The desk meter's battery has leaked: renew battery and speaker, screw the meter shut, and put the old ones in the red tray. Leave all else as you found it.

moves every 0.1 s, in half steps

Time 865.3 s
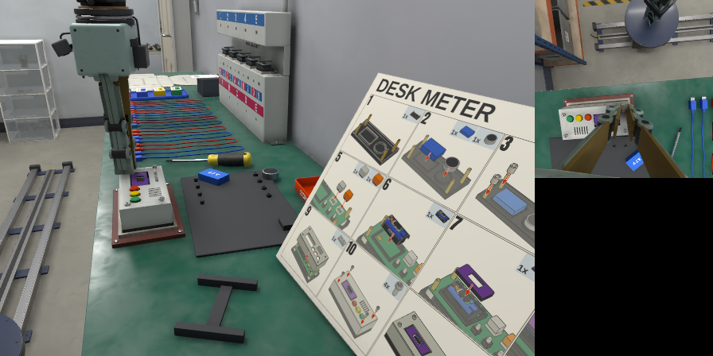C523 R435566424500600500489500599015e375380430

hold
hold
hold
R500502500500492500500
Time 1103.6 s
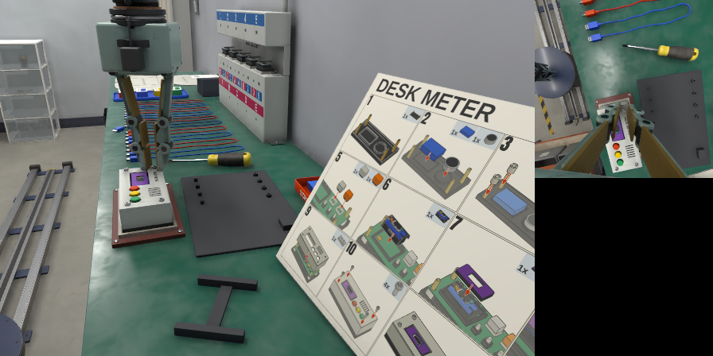C523 R447566428500600500600500497014e381384433

R500502500500502500491
R500502500500502500491
hold
R500500500500500500500
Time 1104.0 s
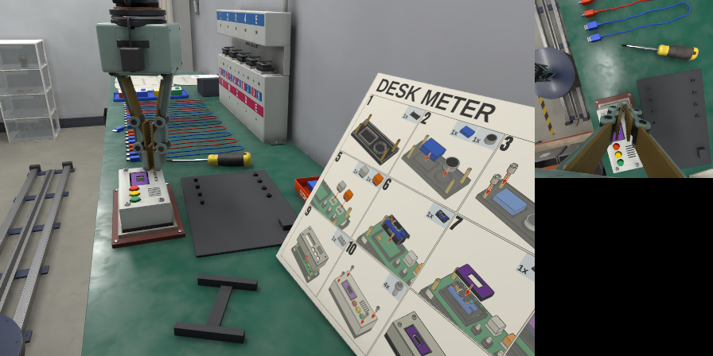C523 R447567428500600500600500496007e381384433

hold
hold
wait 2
R500500500500534500500
R500500500500568500500
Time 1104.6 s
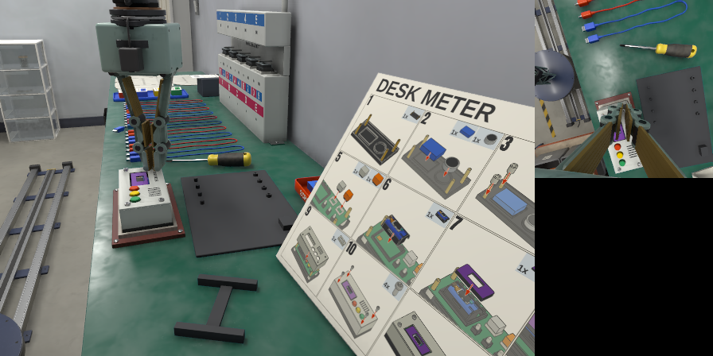C523 R447567428500600500599500486007e381384433

R500500500500578500500
R500500500500578500500
R500500500500580500500
R500500500500580500500
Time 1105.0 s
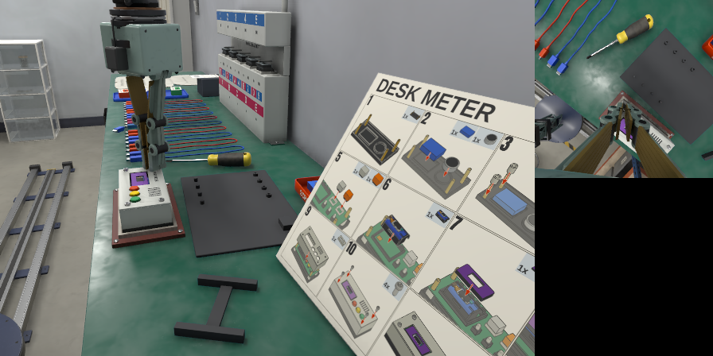C523 R447567428500600500573500432007e381384433

R500500500500580500500
R500500500500580500500
R498500499500578500500
R497500501500578500500
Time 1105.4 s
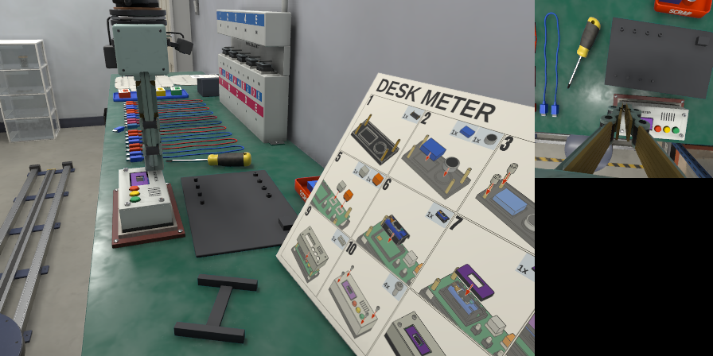C523 R447567428500600500520500402007e381384433

R499500502500580500500
R499500502500580500500
R500500500500580500500
R500500500500580500500
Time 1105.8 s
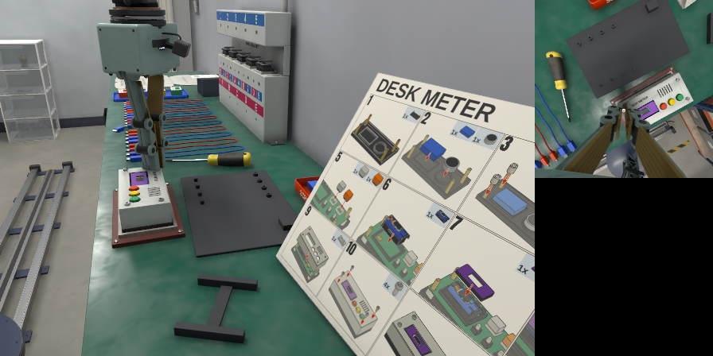C523 R447567428500600499461500408007e381384434

R500500500502580501500
R500502500502580501500
R500502500500580500500
R500500500500580500500
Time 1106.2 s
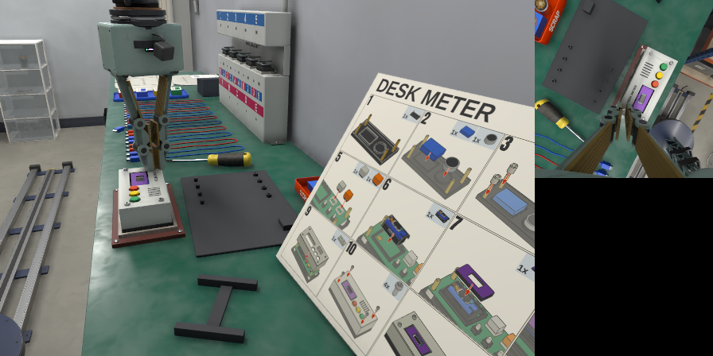C523 R447567428500600500415500447007e381384433

R500500500500580500500
R500502500500580500500
R500502500500580500500
R500500500500580500500
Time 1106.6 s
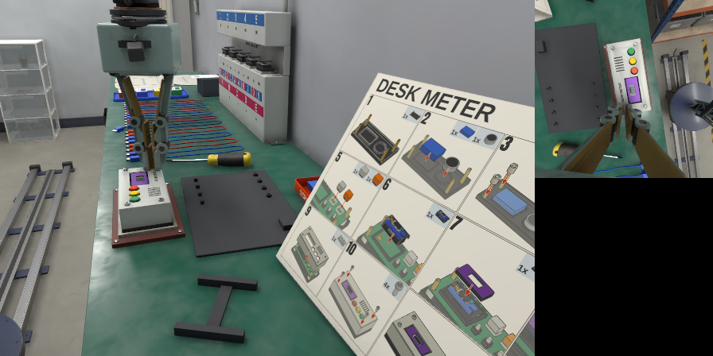C523 R447567428500600500400500506007e381384433

R500502500500580500500
R500502500500580500500
R500502500500580500500
R500502500500580500500
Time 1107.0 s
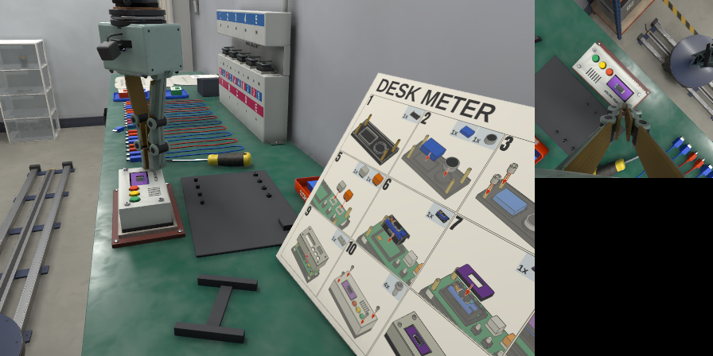C523 R447567428500600500422500562007e381384433

R500502500500578500500
R500502500500578500500
R500502500500580500500
R500502500500568500500
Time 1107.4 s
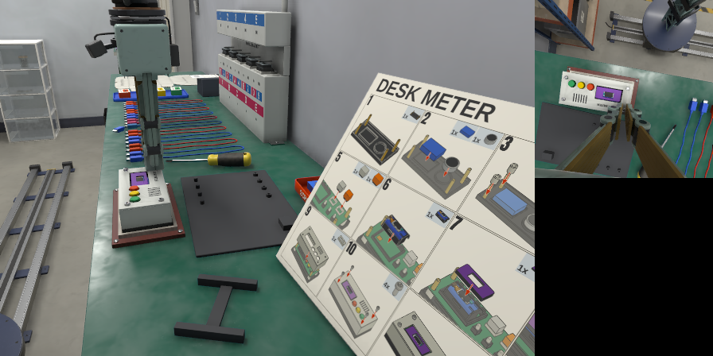C523 R447567428500600500471500596007e381384433

R500502500500536500500
R500502500500510500500
hold
hold
R500500500500500500511
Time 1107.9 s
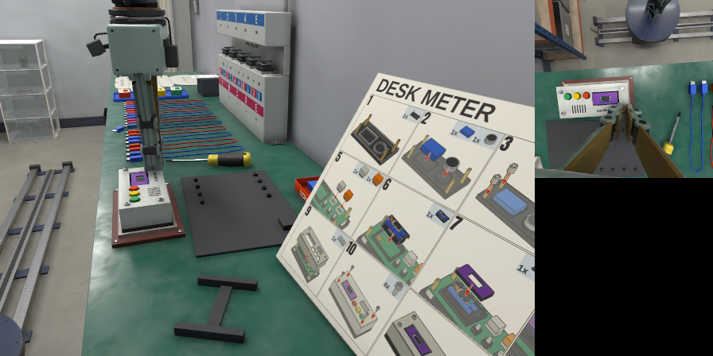C523 R447567428500600500487500599007e381384433

hold
hold
R500502500
R500500500
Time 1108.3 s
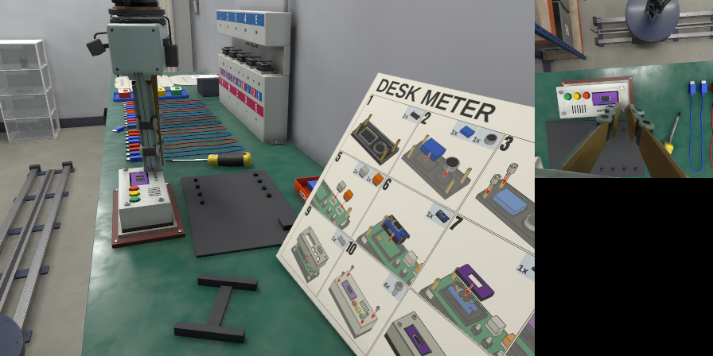C523 R447566428500600500488500599018e381384433

R500492500
R500486500500490500500
R500488500500470500500
R500492500500448500497
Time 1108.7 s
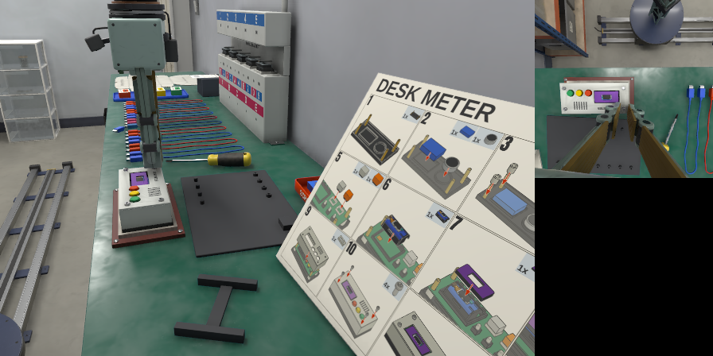C523 R447564428500600500477500597018e379383433

R498496499500432500500
R496494498500426500500
R495496497500424500500
R495496497500422500500
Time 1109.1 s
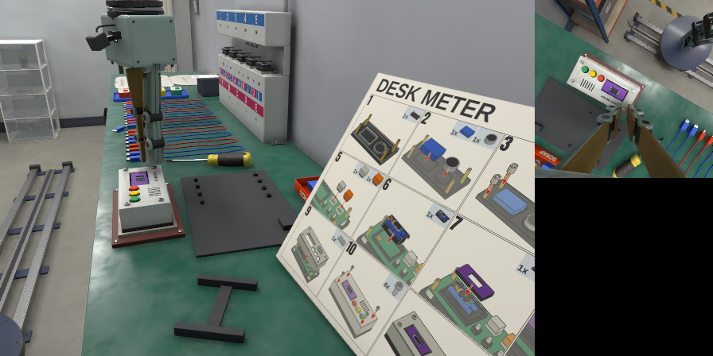C523 R446563428500600500430500571015e378382433

R495498497500422500500
R494498499500422500500
R492498498500422500500
R493498496500422500500
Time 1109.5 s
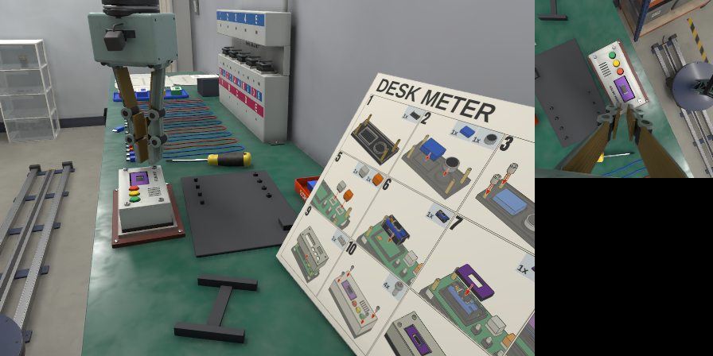C523 R445563427500600500402500518015e377381433

R495500497499422502500
R495500497499422502500
R494500499500422500500
R492498498500422500500
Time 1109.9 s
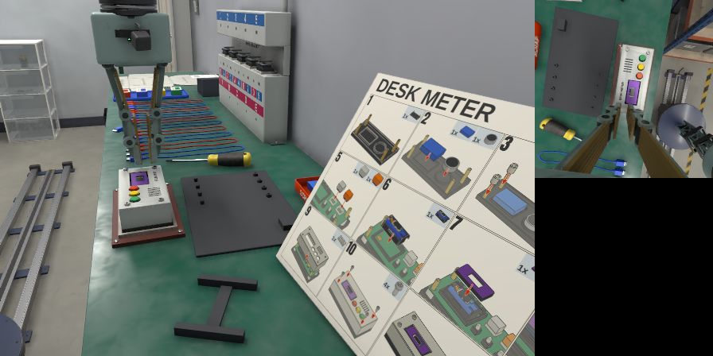C523 R444563427500600500409500459015e377381433

R495498497500422500500
R495500497500422500500
R493500496500424500500
R494500499500424500500
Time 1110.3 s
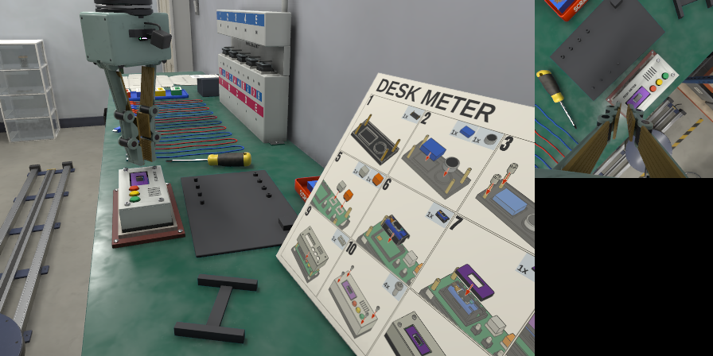C523 R442562426500600500447500415015e376380432

R494500499500422500500
R493500496500422500500
R493498496500422500500
R492500498500422500500
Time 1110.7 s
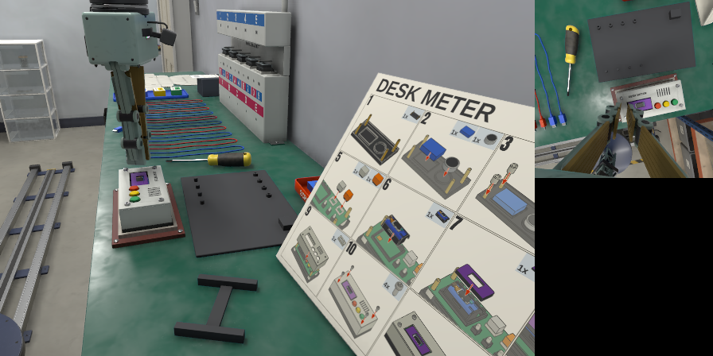C523 R441562425500600500505500400015e375380432

R494500499500422500500
R495500497498422499500
R495500497498422499500
R494500499499422502500
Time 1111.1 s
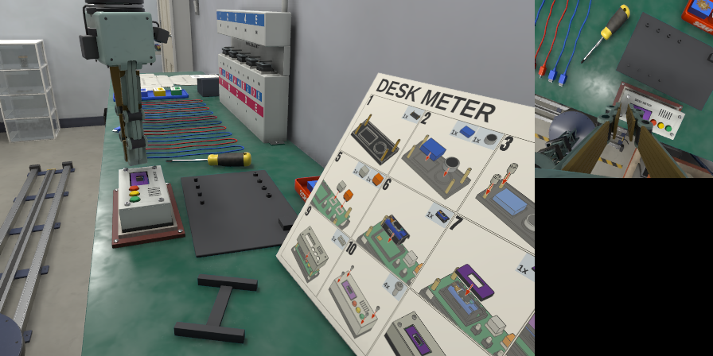C523 R439562425501600500561500420015e374379432

R493500496499422502500
R493502496500424500500
R492502498500424500500
R494502499500422500500
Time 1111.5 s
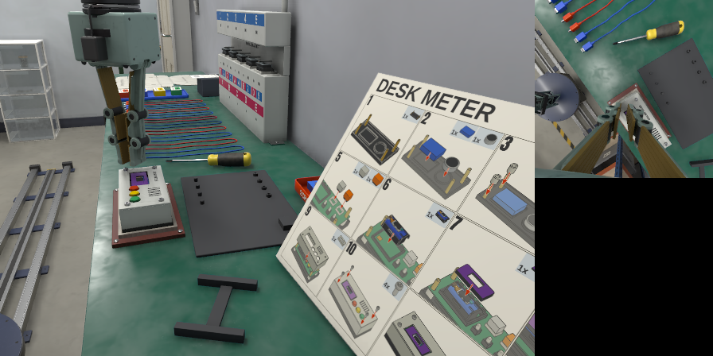C523 R438562424500600500595500468015e374379431

R494500499500422500500
R493500496500422500500
R495500497500422500500
R494502499500422500500
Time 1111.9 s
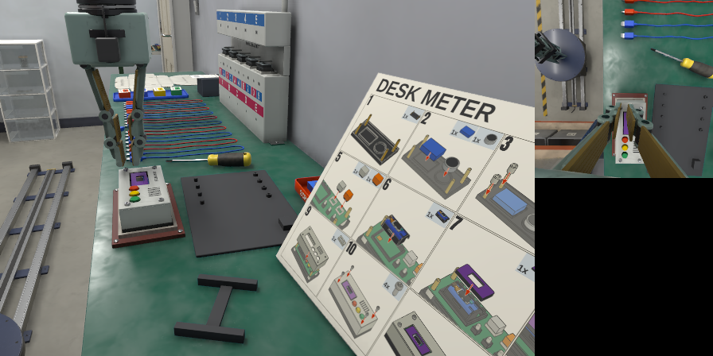C523 R436563424500600500596500528015e373378431

R494502499500422500500
R495502497500422500500
R495504497499422502500
R496504498499426502500
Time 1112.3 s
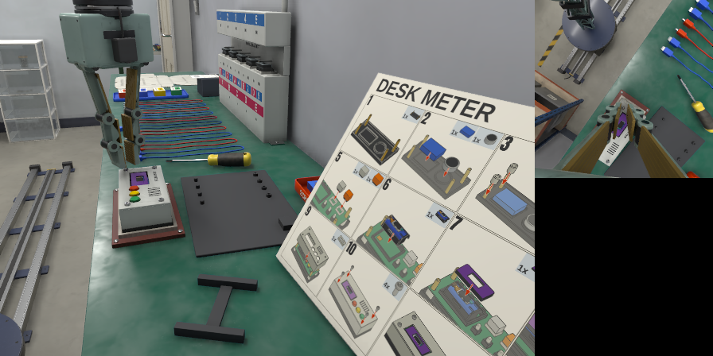C523 R435563424500600500563500577015e373378431

R497504501500436500500
R498504499500452500500
R500510500500476500500
R500512500
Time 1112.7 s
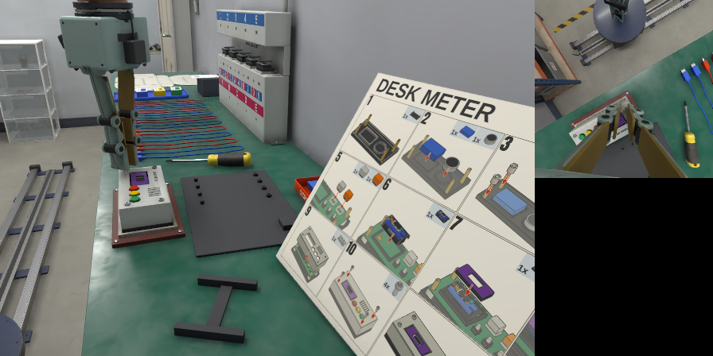C523 R435564424500600500532500595015e374379431

R500510500
R500506500500502500492
hold
hold
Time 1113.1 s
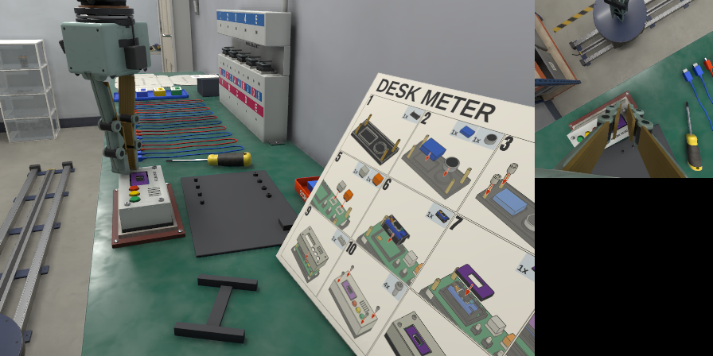C523 R435566424500600500532500595013e375380430

hold
hold
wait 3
R500500500500534500500
R500500500500568500500
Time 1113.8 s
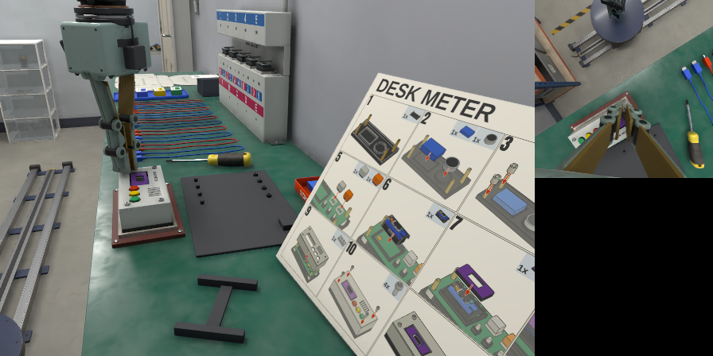C523 R435566424500600500542500591008e375380430

R500500500500580500500
R500500500500580500500
R500500500500582500500
R500500500500582500500
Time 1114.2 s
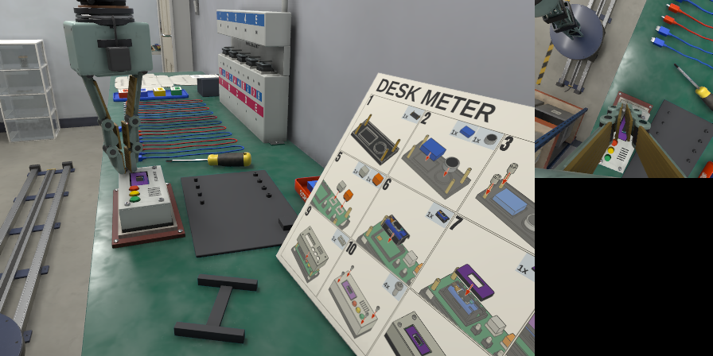C523 R435566424500600500587500550008e375380430

R500500500500580500500
R500500500500580500500
R500500500500580500500
R500500500500580500500
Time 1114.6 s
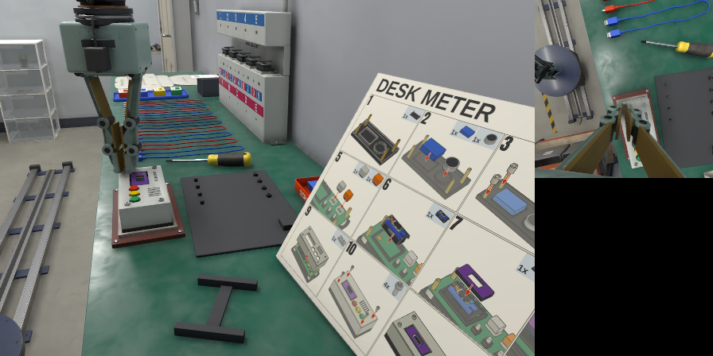C523 R435566424500600500599500490008e375380430

R500500500500580500500
R500500500500580500500
R500500500500580500500
R500500500500580500500
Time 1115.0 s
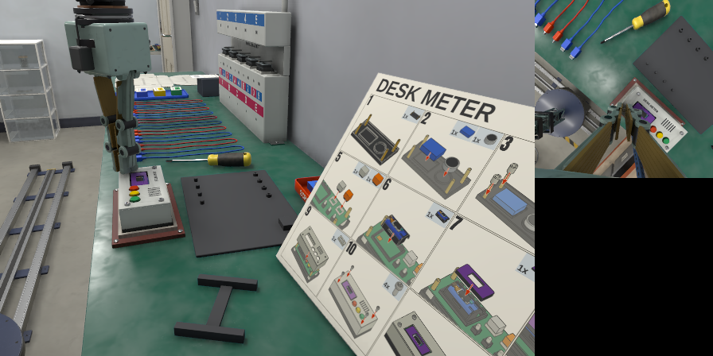C523 R435566424500600500575500434008e375380430

R500500500500580500500
R500500500500580500500
R500500500500580500500
R500500500500580500500
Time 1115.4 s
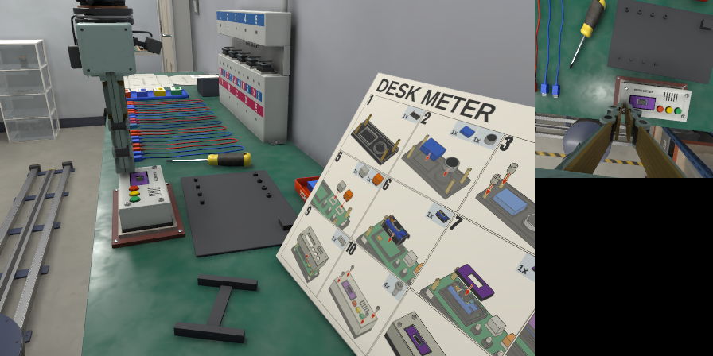C523 R435566424500600500523500403008e375380430

R500500500500580500500
R500500500500580500500
R500502500500580500500
R500502500500582500500
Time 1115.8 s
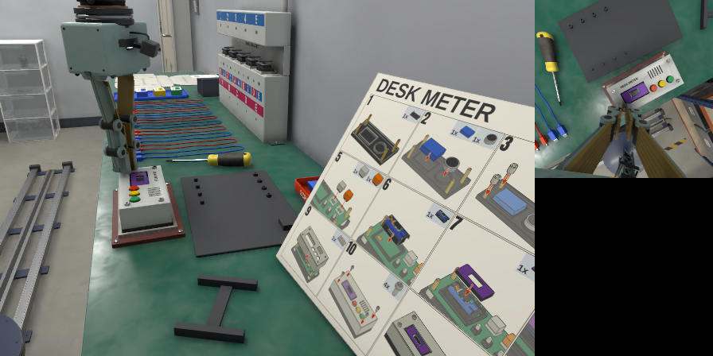C523 R435566424500600500462500407008e375380431

R500500500502582501500
R500500500502580501500
R500500500500580500500
R500502500498580499500
